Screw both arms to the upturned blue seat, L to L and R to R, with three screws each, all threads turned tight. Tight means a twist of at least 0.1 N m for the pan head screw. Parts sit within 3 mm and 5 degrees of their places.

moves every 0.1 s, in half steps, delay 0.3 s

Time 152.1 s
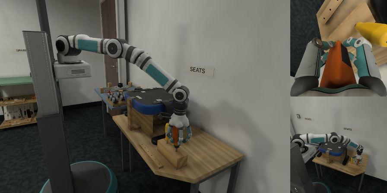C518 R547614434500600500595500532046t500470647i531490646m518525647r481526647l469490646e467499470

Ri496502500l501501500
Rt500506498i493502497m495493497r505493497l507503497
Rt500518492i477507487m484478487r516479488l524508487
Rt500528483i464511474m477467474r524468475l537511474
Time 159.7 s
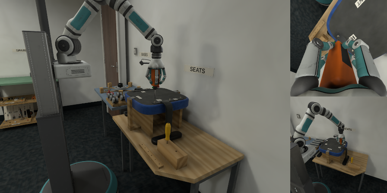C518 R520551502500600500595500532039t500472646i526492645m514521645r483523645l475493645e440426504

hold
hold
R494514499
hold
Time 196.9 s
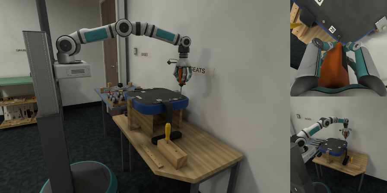C518 R569552528500600495595502532040t500472645i523500643m502524643r472517645l473487646e470470517

hold
hold
Ri465505474m488465473r534472471l540518470
hold
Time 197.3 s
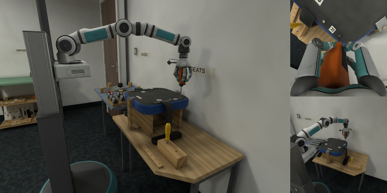C518 R569552528500600495595502532040t500472645i523499643m502524643r473518645l473487646e470470517

hold
Ri464508473r531470471l540515470
Rm483466472r528469472l540512471
Ri464511473m481467471r525468472l540510472
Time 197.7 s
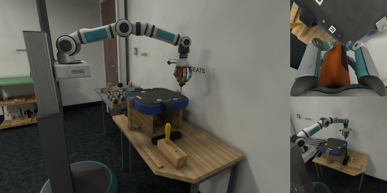C518 R569552527500600495595501532040t500472645i523497644m505523644r475519646l473489646e470470517

Ri464513473m479468471r523466472l540508472
Ri464515472l540507472
Ri464516472m477469471r521465473l540506472
hold
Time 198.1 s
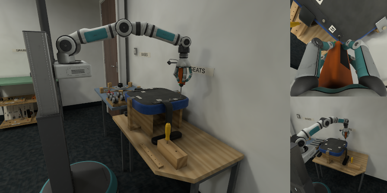C518 R569552527500600496594501534038t500471645i525494644m510521644r480522645l474492646e470469517

R493510500t501530482i463517471m476470471r520465473l540505472
R493506500
R494500499t501530482i464518470r519464472l541503471
R494496499498502501500
R494492499500498500500t501530482i464518470m476470470r519464472l541503471
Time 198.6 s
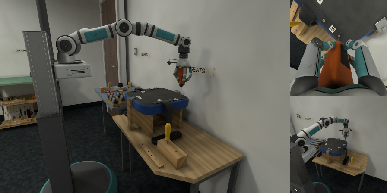C518 R569552528500600496594501534039t500471645i525495644m509521644r479521645l474491646e469469517

R494490499500492500500
R494488499500486500500t501530482i465518470m476470470r519464472l541503471
R494486499500486500500t501530483m477470471l541503472
R495482496500488500500t501530482i465516471
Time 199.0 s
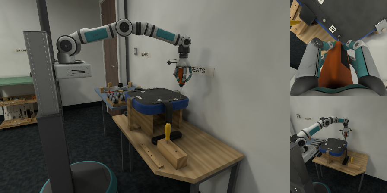C518 R569552528500600496592502539039t500471645i525496644m507522644r478520645l474489646e469468517

R495476496500492500500t501530482i466515472r523466473l542506471
R498470497499498498500t501530482i467514473m482470473r524467473l542507471
R498470497501502497500i465504475m489465474r534473472l539519470
hold
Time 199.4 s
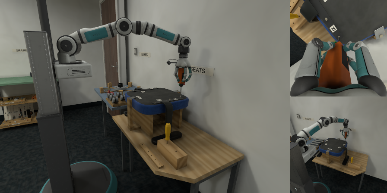C518 R568552528500600496587502550040t500471645i524499643m503523643r474517645l474487646e469467517

hold
hold
hold
Ri465507474m487465473l540516470
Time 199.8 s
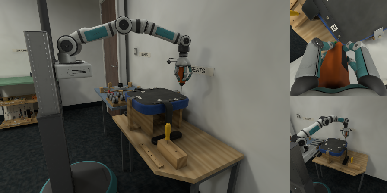C518 R569548527501600496586501552040t500471645i523498644m503523643r474518645l473488646e468465517

R498498501
R498498501
hold
R497498499m487466473r531471472l540515470
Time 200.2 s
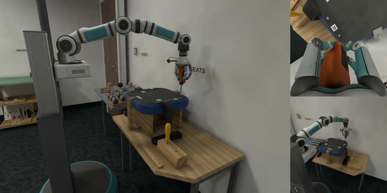C518 R568549527501600496586502551040t500471645i523498644m503523643r474518645l473488646e468466517

hold
hold
R494492499498504501500
R492486498498510501500
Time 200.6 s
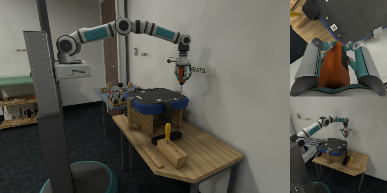C518 R569549528501600496586502551040t500471645i523498644m503523643r474518645l473488646e469467517

R491480497498518501500i465508474l540515470
R487474494500524500500
R483476492500522500500
R475480488498518501500
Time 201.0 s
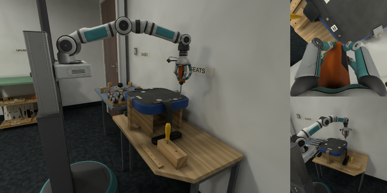C518 R568548528500600495589503546040t500471645i523498644m503523643r474518645l473488646e469466517

R456488476498510501500i465509474m486466473r530470472l540514470
R437494465500504500500
R427500462
R430508467
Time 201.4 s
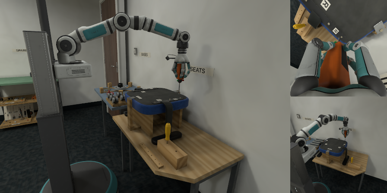C518 R563544525498600494595503532040t500471645i523499644m503523643r474518645l473487646e465457516

R449516476
R470518486
R485510495
R493500497
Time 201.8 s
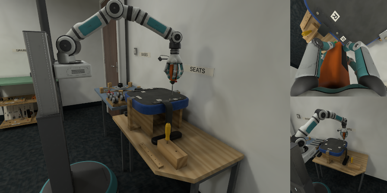C518 R550546518499600495595503532040t500471645i523499644m503523643r474518645l473487646e458444513

hold
hold
hold
hold
R497494499
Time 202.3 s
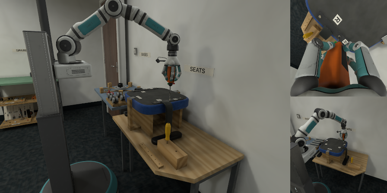C518 R547548517498600494595503532040t500471645i523499644m503523643r474518645l473487646e456442512

R497492499
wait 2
R499500498
R499506498
R499508498
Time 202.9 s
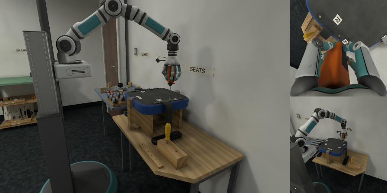C518 R547548517498600494595503532040t500471645i523499644m503523643r474518645l473487646e456442512

R499506498i466509474m486467473r530470472l541513470
R499504498
R499504498
R499504498
